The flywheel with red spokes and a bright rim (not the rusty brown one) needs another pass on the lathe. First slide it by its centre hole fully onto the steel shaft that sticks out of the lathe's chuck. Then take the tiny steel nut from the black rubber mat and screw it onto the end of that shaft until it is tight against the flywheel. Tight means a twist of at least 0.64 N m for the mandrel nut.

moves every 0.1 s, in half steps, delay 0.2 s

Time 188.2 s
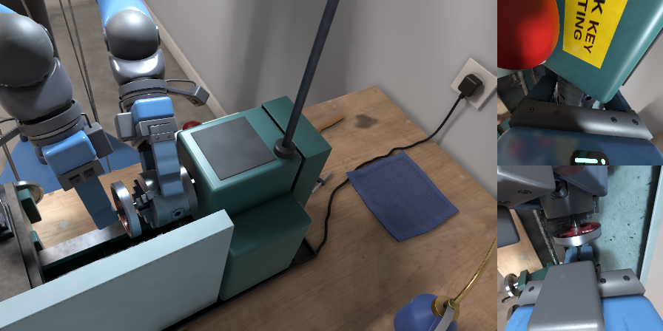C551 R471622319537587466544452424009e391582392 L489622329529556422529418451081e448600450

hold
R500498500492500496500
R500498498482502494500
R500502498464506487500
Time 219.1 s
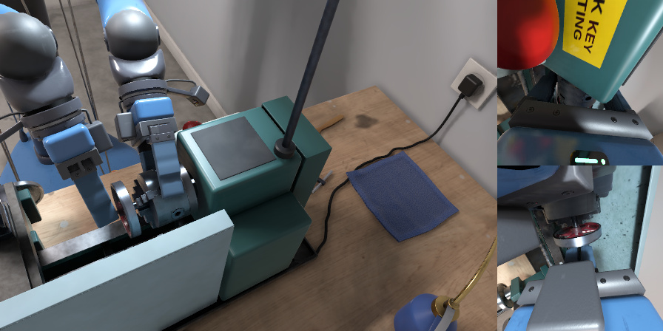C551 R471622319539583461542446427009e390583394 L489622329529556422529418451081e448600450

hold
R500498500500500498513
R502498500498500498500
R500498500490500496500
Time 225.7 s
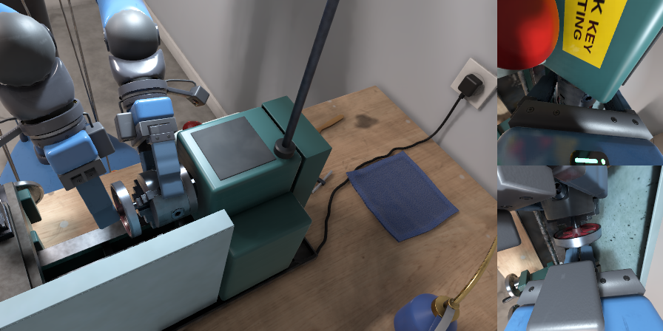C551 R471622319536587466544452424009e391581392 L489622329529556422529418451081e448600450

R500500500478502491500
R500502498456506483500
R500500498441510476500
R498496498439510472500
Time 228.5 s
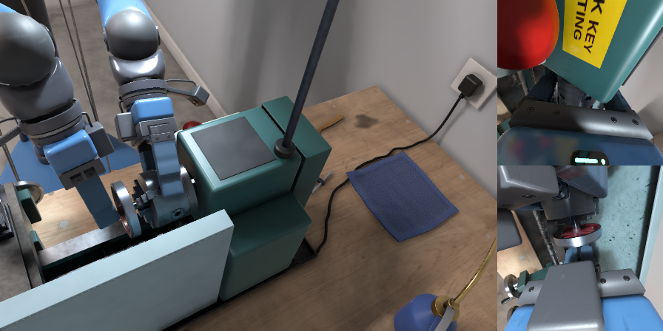C551 R471622319537586466544451424009e391582393 L489622329529556422529418451081e448600450

R500498500500500500513
hold
hold
R500498500492500496500
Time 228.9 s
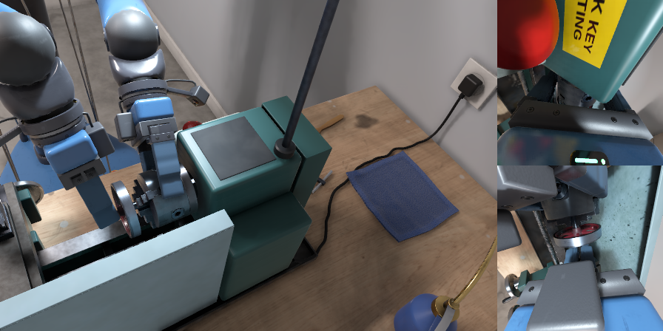C551 R471622319536586465544451424009e391582393 L489622329529556422529418451081e448600450

R500500500480502491500
R500502498460506485500
R500498496443508477500
R500496498437510472500
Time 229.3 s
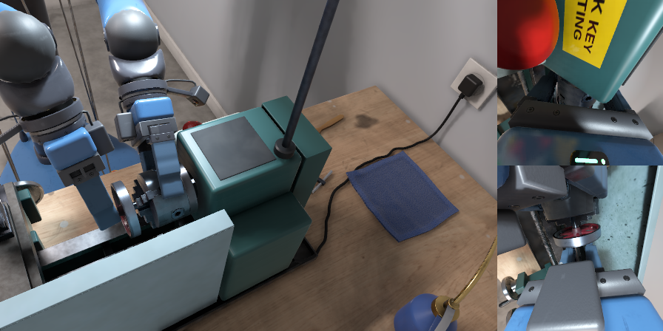C551 R471622319540580456540441430022e387588399 L489622329529556422529418451081e448600450

R500494498441508472500
R500496500447506473500
R498498500457504477500
R500498502464502481500
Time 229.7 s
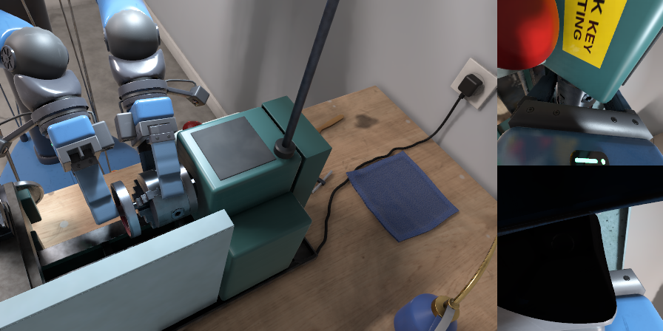C551 R471621318548544424522410462022e378599411 L489622329529556422529418451081e448600450

R502498502478500487500
hold
hold
R498500500500500500478
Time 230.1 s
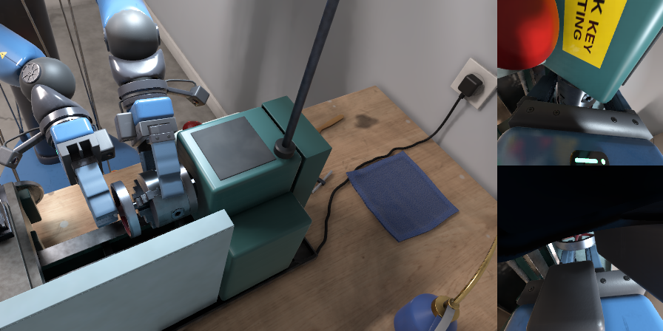C551 R471621318551521417510402482022e376601413 L489622329529556422529418451081e448600450

hold
R498500500508500504500
R498500498518500510500
R500502498530500517500
R500502498537498521500
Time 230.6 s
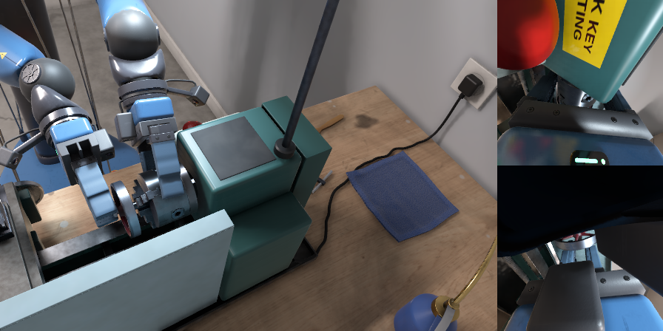C551 R471621318551526418513403478011e376600413 L489622329529556422529418451081e448600450

R500502498545496525500
R500504498561492530500
R502506500571488530500
R500504502561490526500
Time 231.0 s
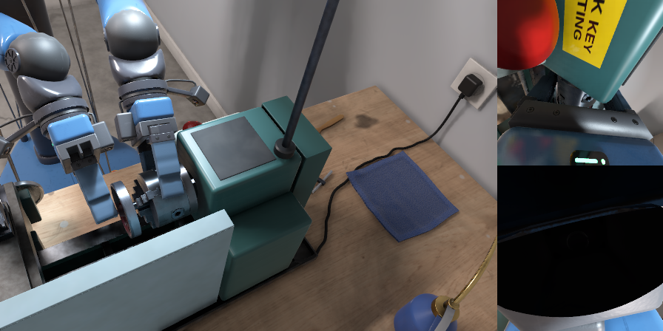C551 R471622318546558432529418450010e383594405 L489622329529556422529418451081e448600450

R500502502546494517500
R500500500524498509500
R500500500
hold
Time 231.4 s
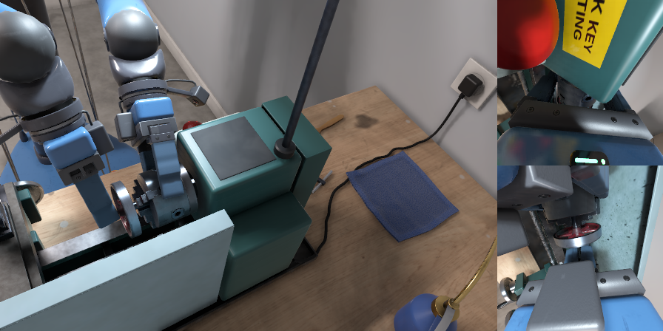C551 R471622319538586465544451425009e391582393 L489622329529556422529418451081e448600450

R500500500500500500500
R500500500500500500513
hold
R500500500498500500500
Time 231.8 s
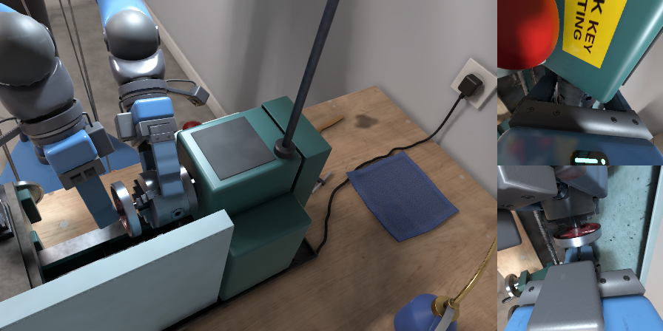C551 R471622319537586466544451424009e391582393 L489622329529556422529418451081e448600450

R500498500490500496500
R500500500478502491500
R500500498458506483500
R500498498443510477500
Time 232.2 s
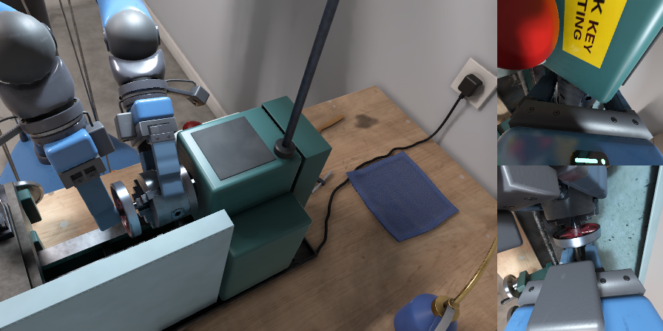C551 R471622319538584461542446427022e389585396 L489622329529556422529418451081e448600450

R500496498439510472500
R500494498441508470500
R500496500447506473500
R500498500457504479500
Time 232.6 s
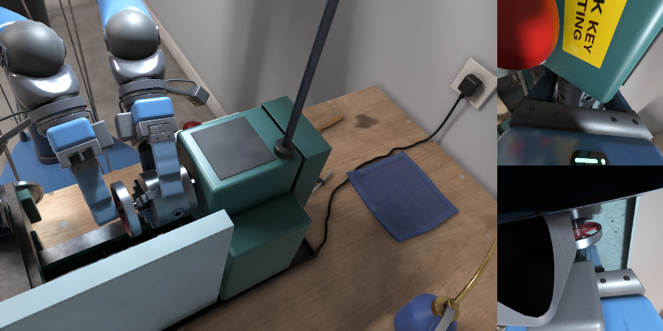C551 R471622318547553429526415454022e379598409 L489622329529556422529418451081e448600450

R502498502466502483500
R502498502480500487500
hold
hold
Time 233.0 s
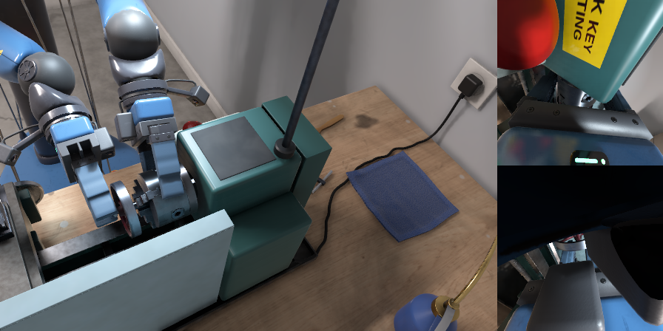C551 R471621318551523417512403480022e376601413 L489622329529556422529418451081e448600450

R498500500
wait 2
R500498500500500500478
R500498500500500502500
R500500498508500506500
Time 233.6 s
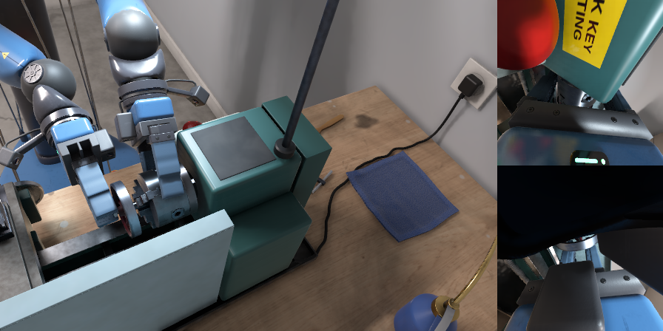C551 R471621319551521417510402482022e376601413 L489622329529556422529418451081e448600450

R500500498518500508500
R498502498530498515500
R498502498537496521500
R500502498545496525500
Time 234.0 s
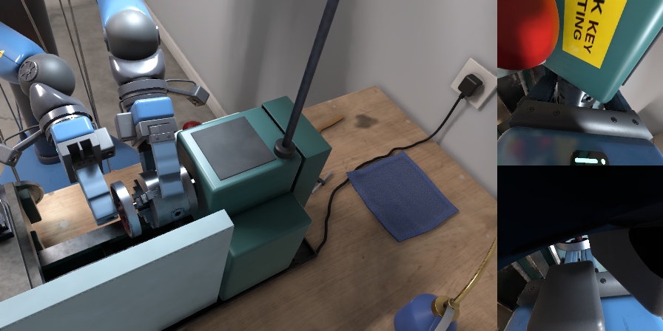C551 R471621318550531419515405473009e377600412 L489622329529556422529418451081e448600450

R500504498561494530500
R500504500569490530500
R500504500561490524500
R498502500546494517500
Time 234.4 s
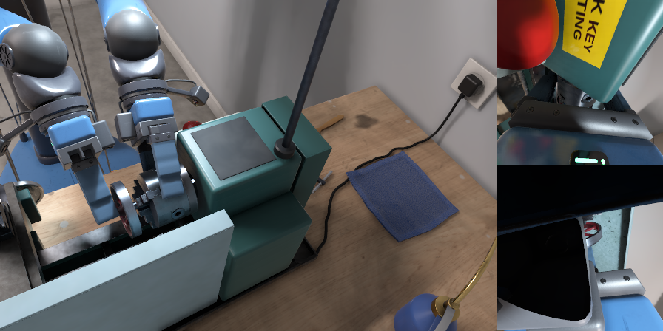C551 R471622319543569442535428440009e386590400 L489622329529556422529418451081e448600450

R498500500524498509500
hold
hold
hold
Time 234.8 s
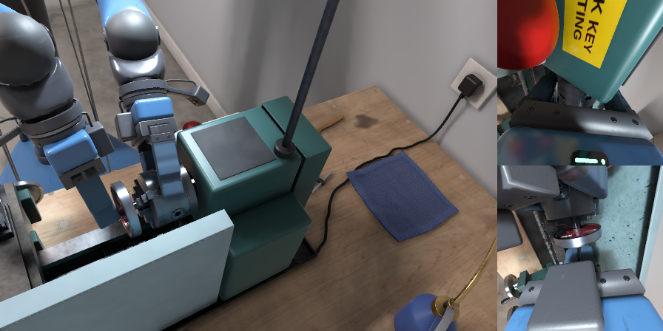C551 R471622319537586466544452424009e391582392 L489622329529556422529418451081e448600450

R500500500500500500513
hold
R500500500498500500500
R500498500492502498500
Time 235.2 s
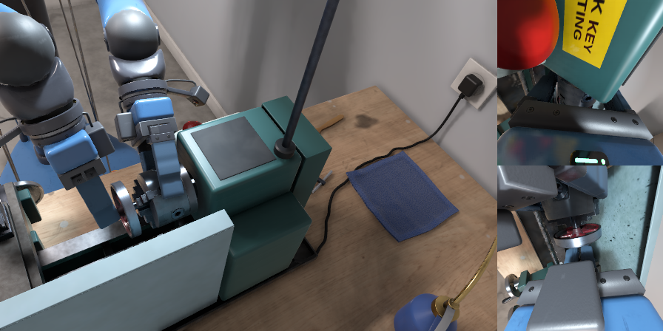C551 R471622319537586466544451424009e391582393 L489622329529556422529418451081e448600450

R500500500480502491500
R500500498460506485500
R500498498443510479500
R500496498437510472500
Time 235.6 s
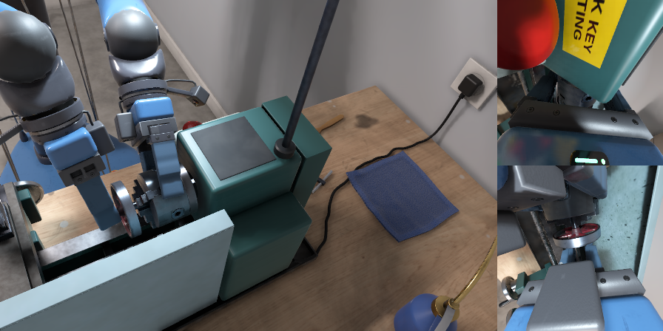C551 R471622318540580456540441430022e387588399 L489622329529556422529418451081e448600450

R498496498439508470500
R500496500447506473500
R502496502459502477500
R502498502466502481500
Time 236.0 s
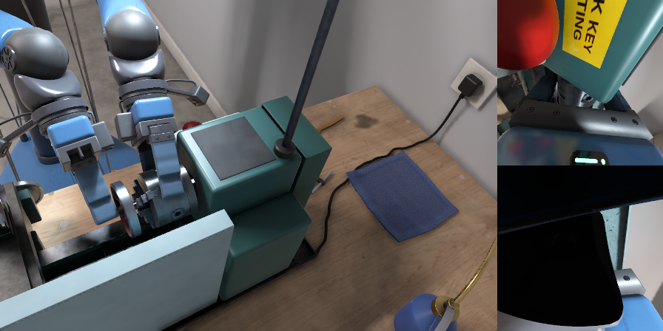C551 R471622318548544424522410462022e378599411 L489622329529556422529418451081e448600450

R500500502478502487500
R500498502490500496500
hold
R500500498500500500500
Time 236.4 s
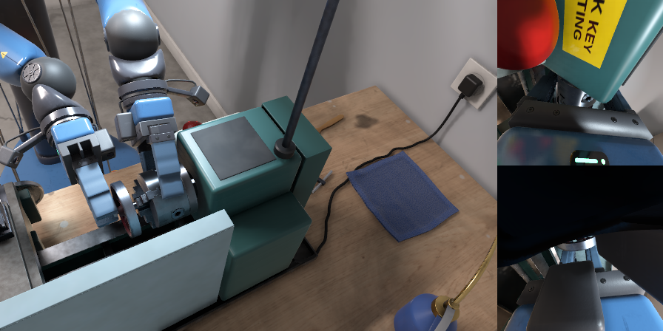C551 R471621319551521417511402482022e376601413 L489622329529556422529418451081e448600450

hold
R500498500500500500478
hold
hold
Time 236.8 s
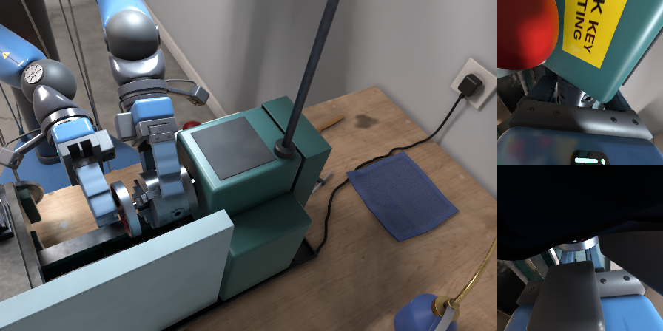C551 R471621318551521417511402482022e376601413 L489622329529556422529418451081e448600450

R500500498506500504500
R498500498514500508500
R498500498526498513500
R500502498538498519500
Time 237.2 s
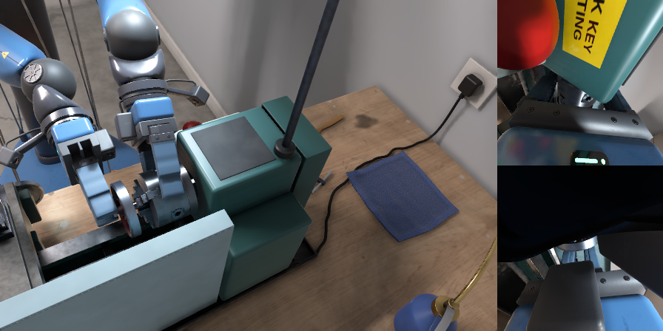C551 R471621318550525417513403479011e377600413 L489622329529556422529418451081e448600450

R500502500543496523500
R500504500555494527500
R500504500569490532500
R500502500565490528500
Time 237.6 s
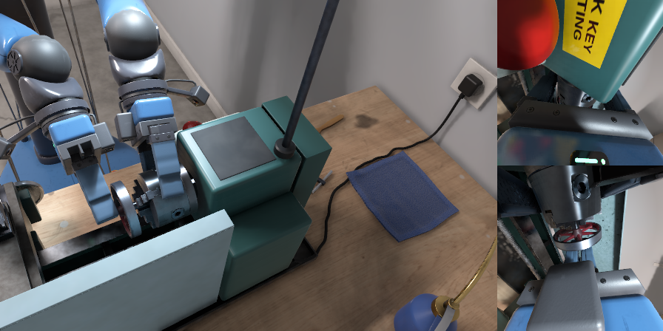C551 R471622318547554430527416453009e382595406 L489622329529556422529418451081e448600450

R498502502552492519500
R498500500530496511500
hold
hold
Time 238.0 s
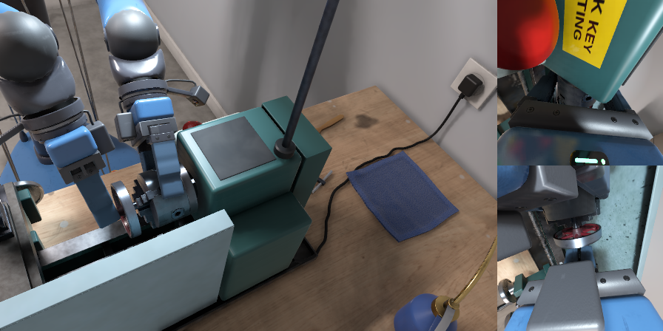C551 R471622319538585464544450425009e391582393 L489622329529556422529418451081e448600450

R500498500500502500513
R500498500498502498500
R500498500492502496500
R498500500480502493500
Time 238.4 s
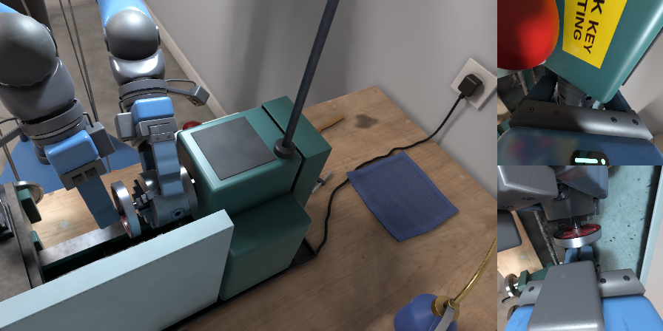C551 R471622319536587466544451424010e391582393 L489622329529556422529418451081e448600450

R500500498460506485500
R500498498443508477500
R500496498439508472500
R500496498441508470500
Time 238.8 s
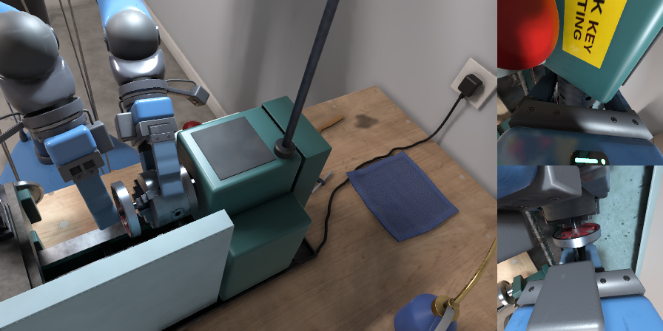C551 R471622318542573446536432436022e384592403 L489622329529556422529418451081e448600450

R500496500445506473500
R500498502457504477500
R502498502466502481500
R502500502478502487500
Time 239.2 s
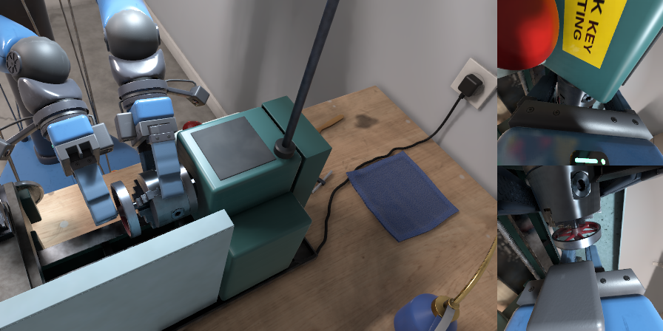C551 R471621318549535420518406470022e377600412 L489622329529556422529418451081e448600450

hold
hold
hold
hold
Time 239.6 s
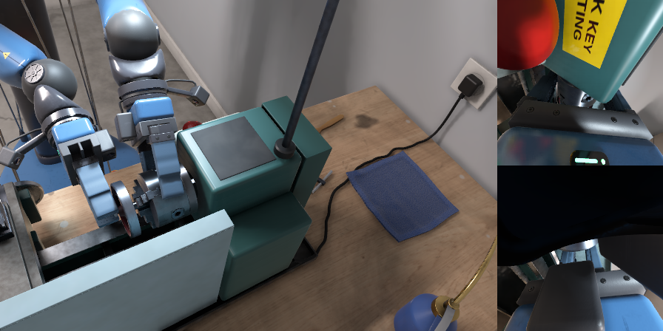C551 R471621318551521416510402482022e376601413 L489622329529556422529418451081e448600450

R498498500500500500478
hold
R498500500508498506500
R500500498518498510500
R500500498530500515500
R500502498537498521500
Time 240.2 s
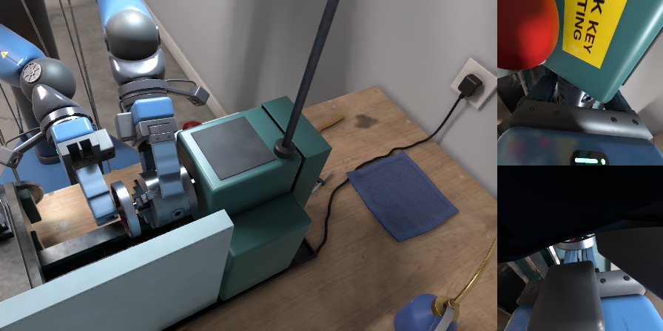C551 R471621318551526418513403478010e376600413 L489622329529556422529418451081e448600450

R500502498545496525500
R500504498561492528500
R500504500569490530500
R500504500561490526500
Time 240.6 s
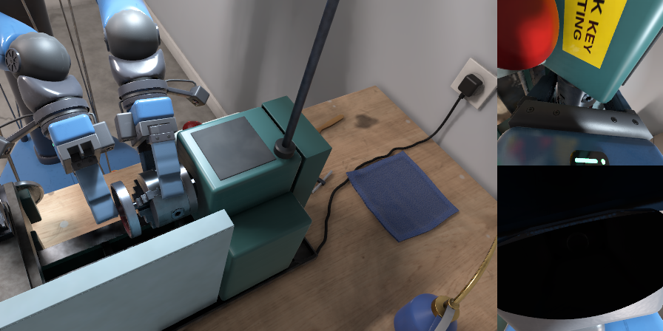C551 R471622318546558432529419450009e383594405 L489622329529556422529418451081e448600450

R498502500546494517500
R498500500524498509500
hold
hold
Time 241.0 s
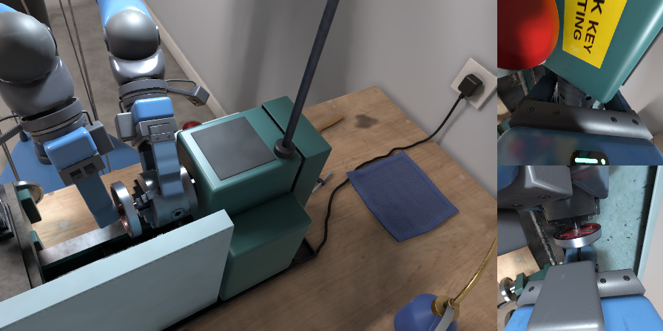C551 R471622319538586465544450425009e391582393 L489622329529556422529418451081e448600450

hold
R500500500500500500513
hold
R500500500498500500500
